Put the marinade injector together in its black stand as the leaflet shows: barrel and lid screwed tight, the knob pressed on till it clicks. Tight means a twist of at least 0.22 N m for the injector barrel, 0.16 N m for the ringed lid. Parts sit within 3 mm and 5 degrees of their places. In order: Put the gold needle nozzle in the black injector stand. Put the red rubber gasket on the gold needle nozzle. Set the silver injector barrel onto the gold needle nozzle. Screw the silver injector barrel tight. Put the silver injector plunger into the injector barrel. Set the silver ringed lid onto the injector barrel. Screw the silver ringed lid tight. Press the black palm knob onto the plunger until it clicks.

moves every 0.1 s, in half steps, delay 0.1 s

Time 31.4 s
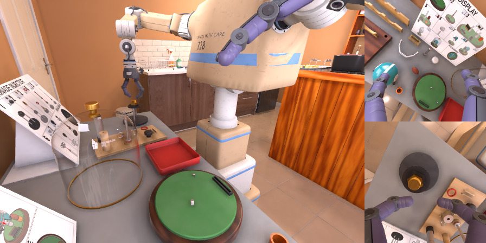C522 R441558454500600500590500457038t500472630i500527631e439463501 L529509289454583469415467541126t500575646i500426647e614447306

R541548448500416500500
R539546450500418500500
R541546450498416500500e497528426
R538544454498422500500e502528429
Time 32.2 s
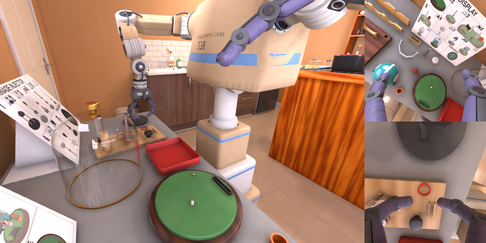C522 R456577433500600500577500564039t500472630i500527631e437474471 L529509289454583469415467541126t500575646i500426647e614447306

hold
R501498504500500500500
R501500504
R500514502
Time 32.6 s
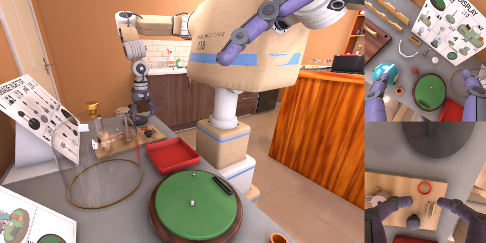C522 R456578433500600500576500565039t500472630i500527631e437474471 L529509289454583469415467541126t500575646i500426647e614447306

R500532502
R498540502
R499540504
R501534504
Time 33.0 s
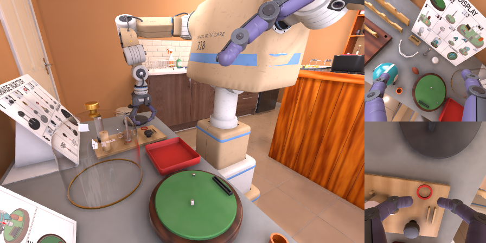C522 R455583433500600500576500565039t500472630i500527631e437479471 L529509289453583469415467541126t500575646i500426647e614447306

R502524502
R500516502
R500512502
R500506502e501514506
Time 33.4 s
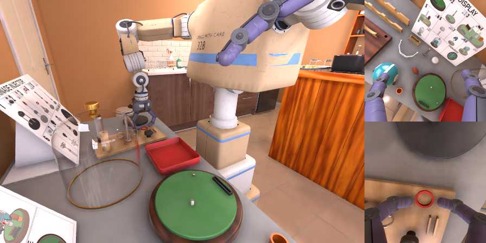C522 R455590433500600500576500565039t500472630i500527631e438483470 L529509289454583469415467541126t500575646i500426647e614447306

Re501510504
hold
hold
Rt500506501i500496501
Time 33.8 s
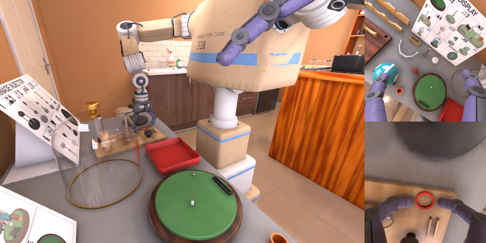C522 R455590433500600500576500565039t500472629i500527630e438484470 L529509289453583469415467541126t500575646i500426647e614447306

R501500504
R503500504i500496501
Ri500496500
Rt500501500i500496500
